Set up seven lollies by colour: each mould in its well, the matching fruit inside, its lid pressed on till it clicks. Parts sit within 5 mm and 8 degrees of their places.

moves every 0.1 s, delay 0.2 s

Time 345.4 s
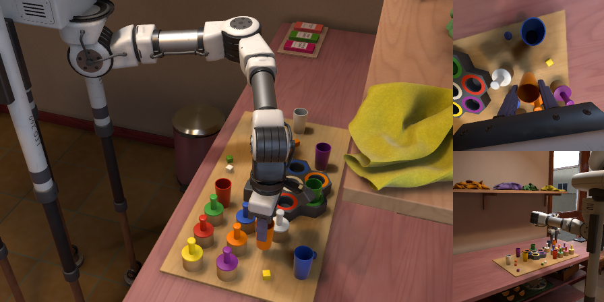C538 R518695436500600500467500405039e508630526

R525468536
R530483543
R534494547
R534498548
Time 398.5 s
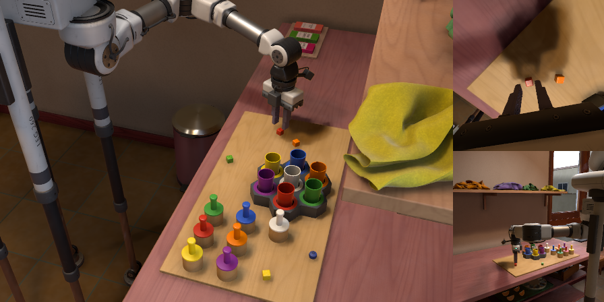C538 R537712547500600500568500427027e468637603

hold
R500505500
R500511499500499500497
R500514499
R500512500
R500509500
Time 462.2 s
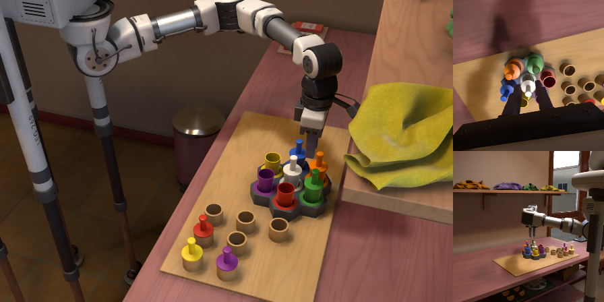C538 R541683472500600500468500405028e504628554

R464510459
R464510459
R464510459
R464510459
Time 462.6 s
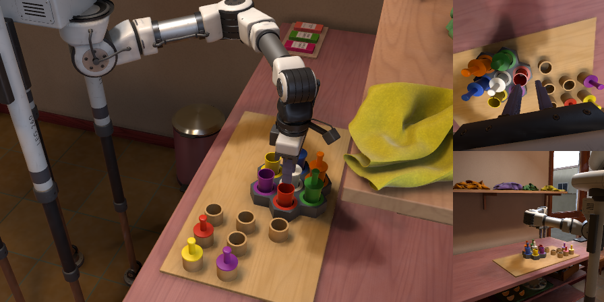C538 R526687455500600500468500405028e506630544

R464510459
R464510459
R465511459
R466512460
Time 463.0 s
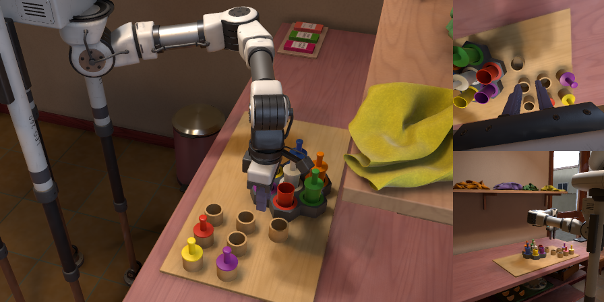C538 R513691441500600500468500405028e508631529

R468512464
R476510473
R485507483
R494504493
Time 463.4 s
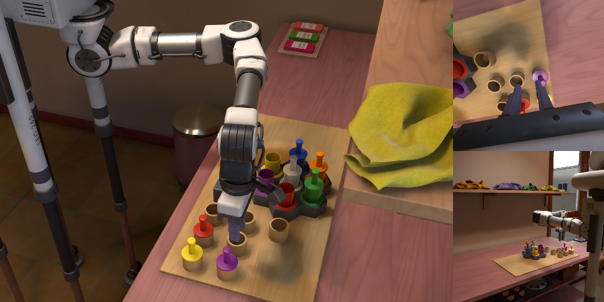C538 R499695425500600501468501405028e507633514

R498502498
hold
hold
hold
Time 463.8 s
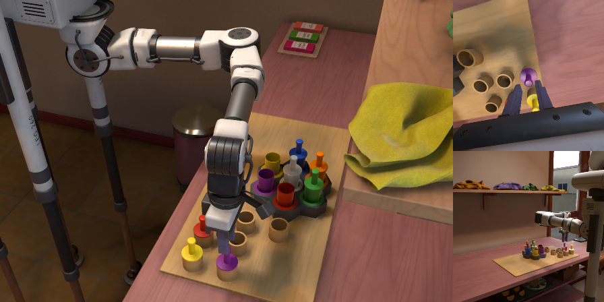C538 R497697423500600500468500405028e507633512

R501509500
R501518500500500500497
R501525500
R500524500
R500520500
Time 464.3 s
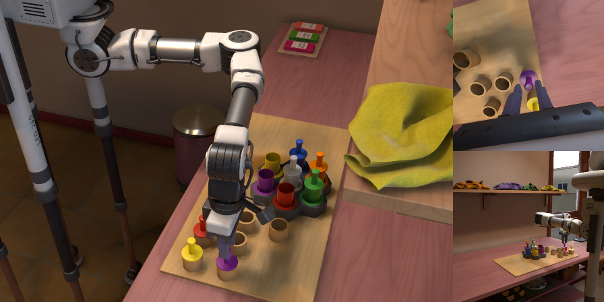C538 R497703423500600500468500405028e507636512

R500513500500500500497
R500507500
R500502500500500500497
hold
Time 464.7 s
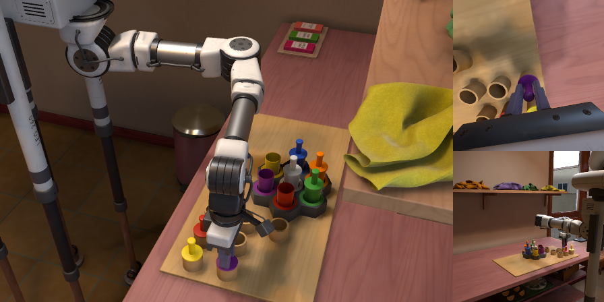C538 R497709423500600500468500405022e507639512

R500500500500500500497
hold
R500500500500500500497
R500499500
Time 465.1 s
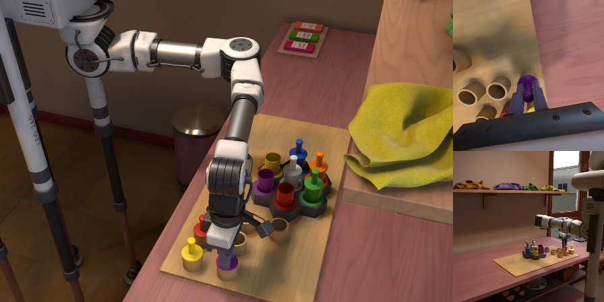C538 R497709423500600500468500405017e507639512

R500491500500500500497
R501481501
R503465505
R505454512e501481513
R510453525
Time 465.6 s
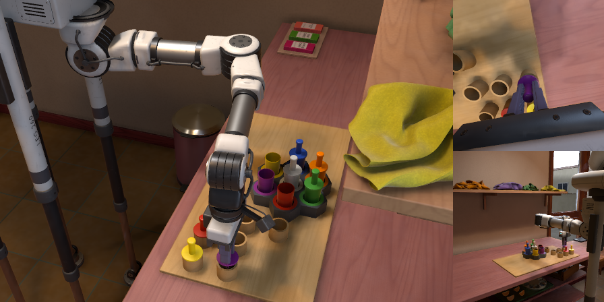C538 R498699424500600500468500405016e507636513

R515461537
R519472547
R521482552
R522490554
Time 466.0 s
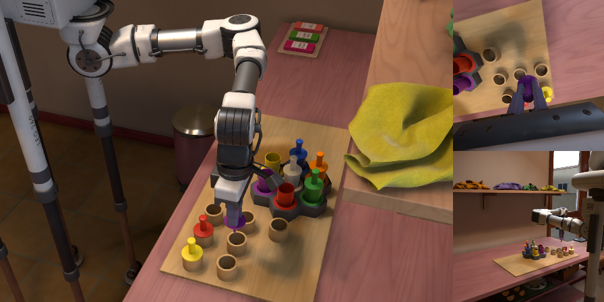C538 R503685437500600500468500405016e508628527

R522495555
R523498556
R523501556
R522505555
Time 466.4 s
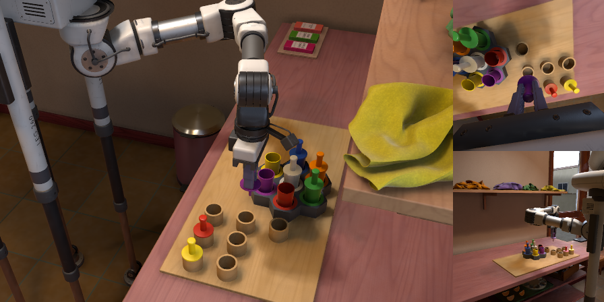C538 R514682462500600500468500405016e505627549

R520509550
R515512536
R509514521
R504513508
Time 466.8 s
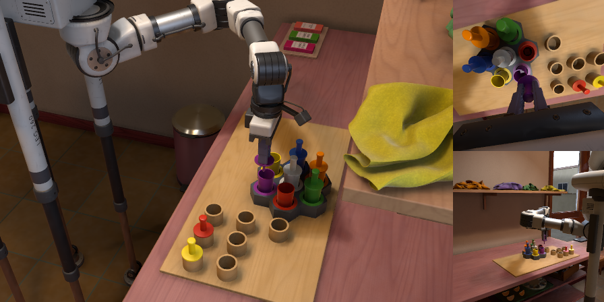C538 R521686480499600500468500405016e499630567

R501510502
R500506500
hold
R500500500
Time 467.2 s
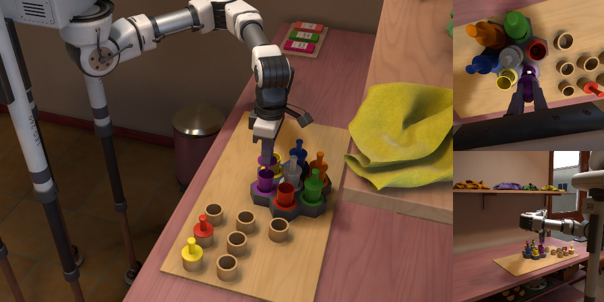C538 R521690481499600500468500405017e498632568

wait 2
R500508500
R499516500
R499519500
R500517500
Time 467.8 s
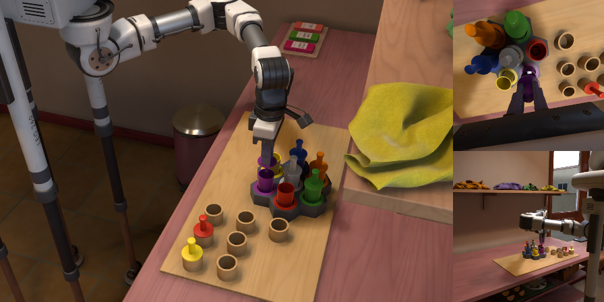C538 R521693481500600500468500405017e498633569

R500513500
R500509500
R500508500
R500510500
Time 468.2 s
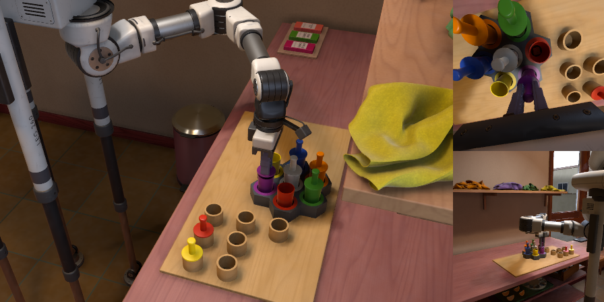C538 R521698481499600500468500405017e499636569

R500512500
R500514500
R500515500
hold
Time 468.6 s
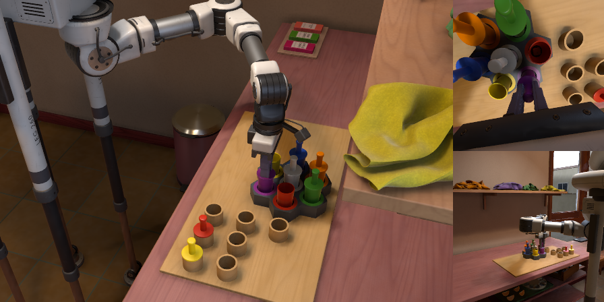C538 R521699481500600500468500405017e499637568

hold
R500508501
R500502501500500501512
R500501500
hold
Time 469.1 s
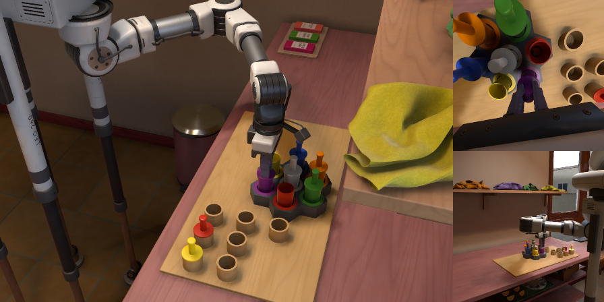C538 R521699481500600500468500405017e499636569

hold
hold
hold
R500493500
R499484500
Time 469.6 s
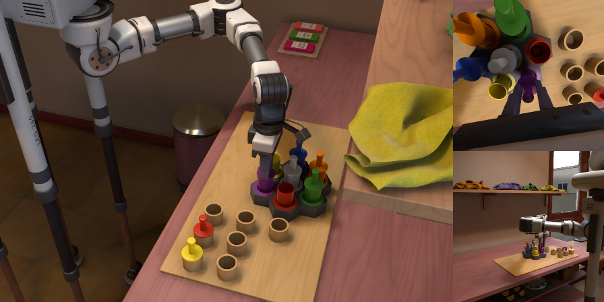C538 R521699481500600500468500405029e499636569

R498468499
R495457496
R491459491
R485472485
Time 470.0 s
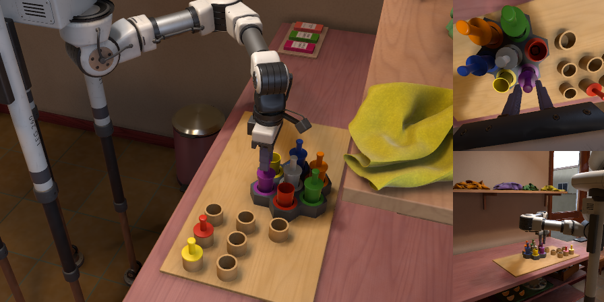C538 R520685480500600500468500405029e498630568

R476492476e508497482
R469508469
R463517464
R462518462
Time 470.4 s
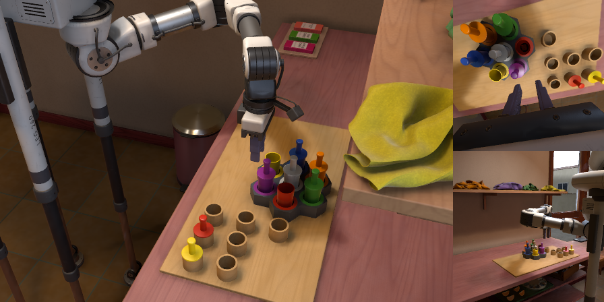C538 R509683470500600500468500405029e501628561

R461518462
R461519462
R463519463
R466518466
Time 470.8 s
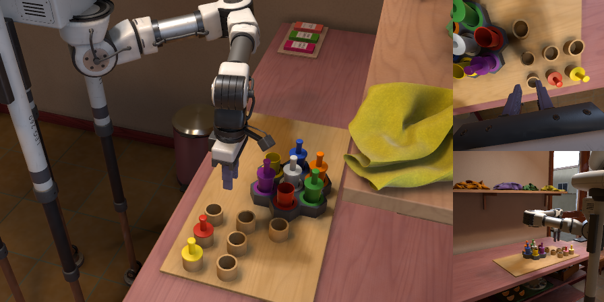C538 R493691454500600501468500405029e506629546

R475515475
R484512485
R492507493
hold
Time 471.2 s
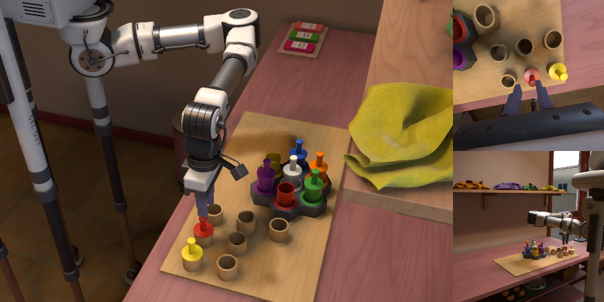C538 R485696446500600501468500405029e508632533

hold
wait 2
R501509500
R501519500500500500497
R500524500
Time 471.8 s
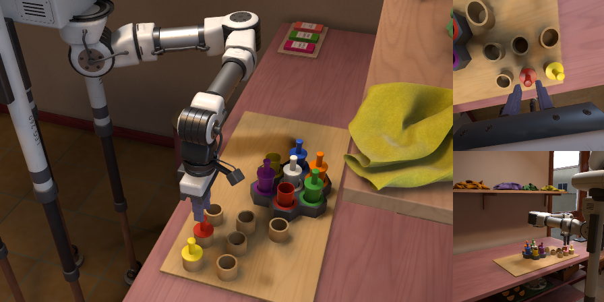C538 R484697445500600500468500405029e508633532

R500523500
R500519500
R500513500500500499497
R500507500
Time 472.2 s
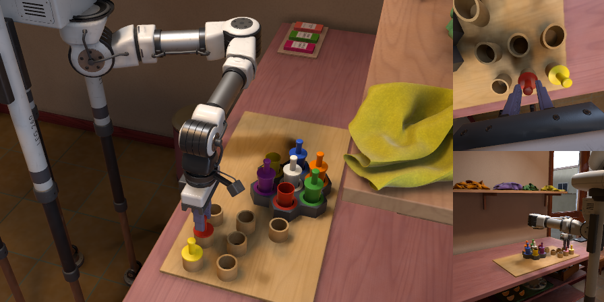C538 R484706445500600500468500405026e508637532

R500502500500500500497
hold
R500500500500500500497
hold
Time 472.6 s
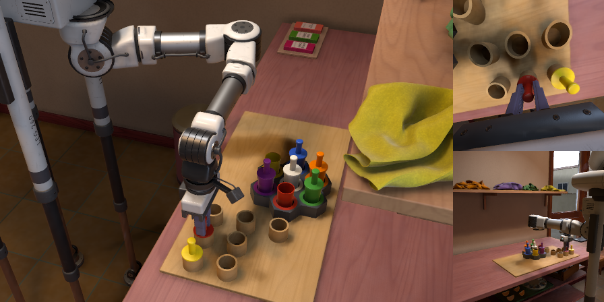C538 R484709445500600500468500405020e508638531

R500500500500500500497
R500499500
R500493500500500500497
R501485500
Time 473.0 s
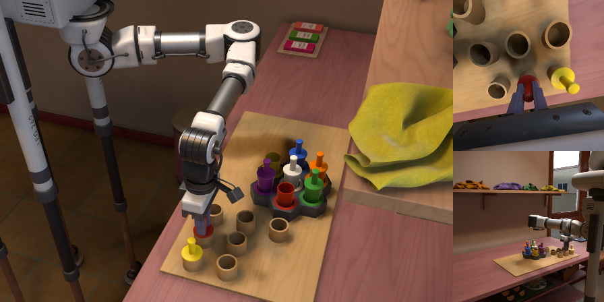C538 R484708445500600500468500405017e508638531

R503471502e499488504
R507460504e499484510
R517456509
R527460513
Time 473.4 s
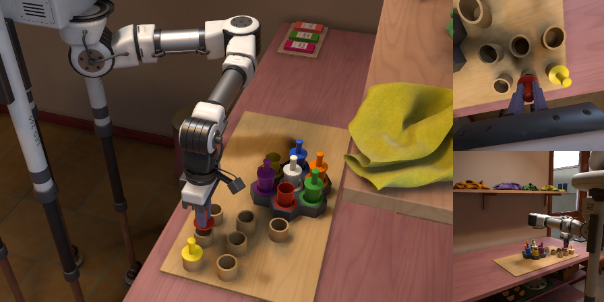C538 R485698446500600500468500405017e508633533

R536470518
R542478521
R547488523
R548494524
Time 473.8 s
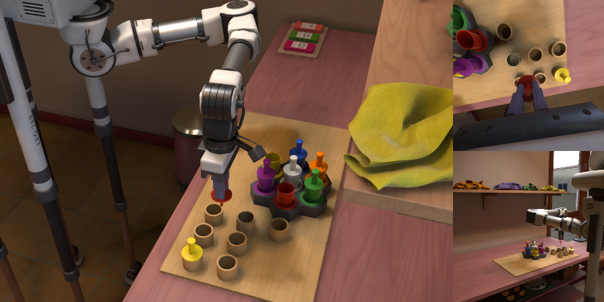C538 R499685452500600500468500405017e506627542

R548499524
R548501524
R546505523
R542508521
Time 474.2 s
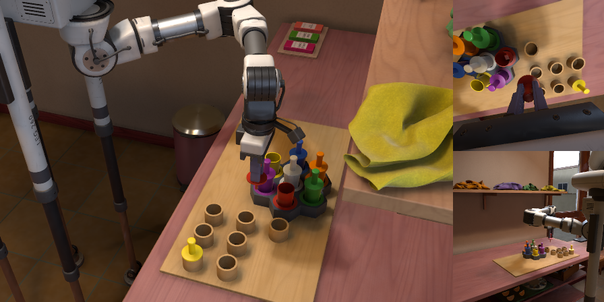C538 R519683462500600500468500405017e505628551

R529510514
R517511508
R506511503
R502509501
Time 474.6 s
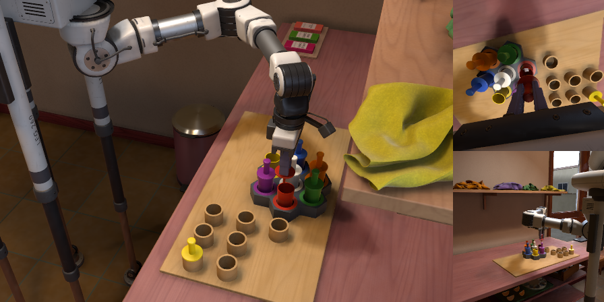C538 R532688468500600500468500405017e504631554

R500506500
hold
hold
hold
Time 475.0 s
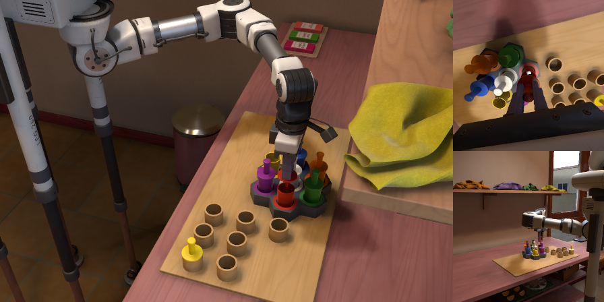C538 R532690468500600500468500405017e504632554

hold
R500508499
R500516499
R500519500
R500517500
R500513500
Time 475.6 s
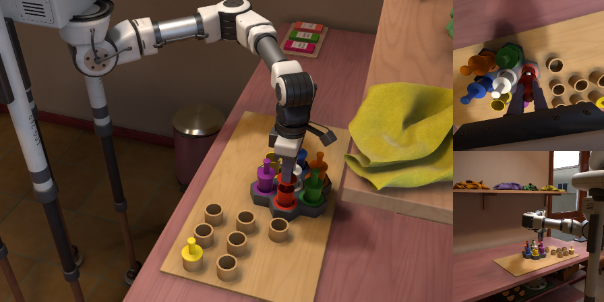C538 R532694468500600500468500405017e504634554

R500510500
R500508500
R500509500
R500512500
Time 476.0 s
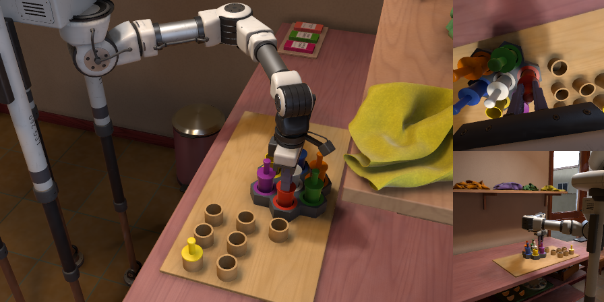C538 R532699468500600500468500405017e504636554

R500516500
R500516501
hold
hold
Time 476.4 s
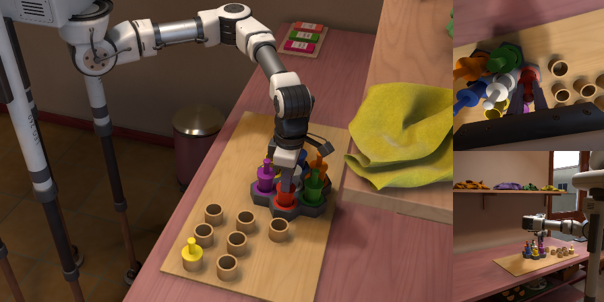C538 R532699468501600500468500405017e504637554

R500508500
R500503500501500501511
R500502500
hold
hold
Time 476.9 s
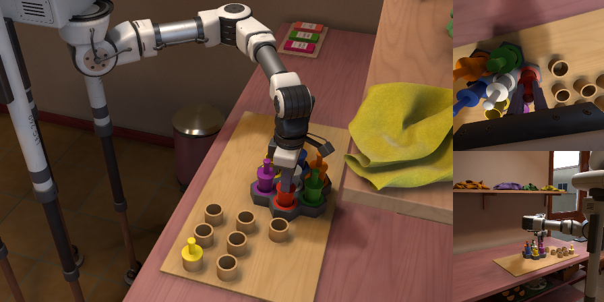C538 R532699468500600500468500405022e504636554

hold
hold
R500493500
R500483500
R498466499
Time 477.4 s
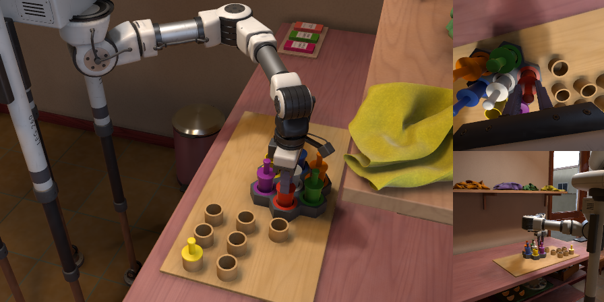C538 R532699468500600500468500405028e504636554

R494456497
R488459491
R481473485
R471492478
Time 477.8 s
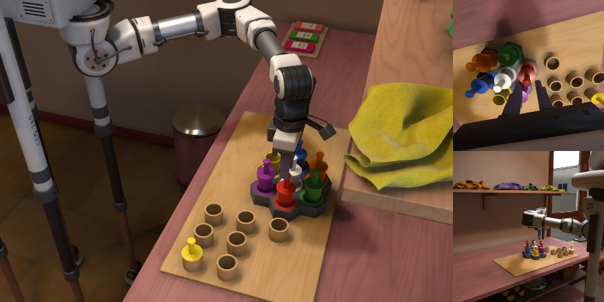C538 R529682466501600500468501405028e504628553

R462505471e505503482
R457513467e507508475
R455515466e506506473
R455515466e506506470
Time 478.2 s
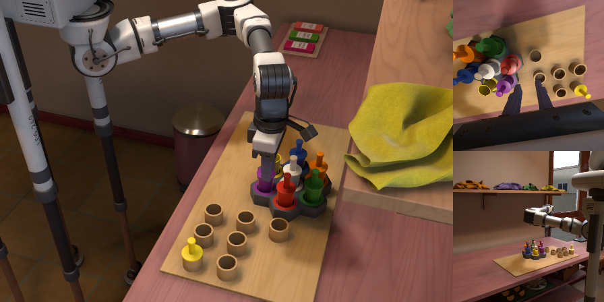C538 R513684454500600501468501405028e506628546

R454515466e505507467
R454514466e504506465
R455516466e502506462
R457515467e500504460
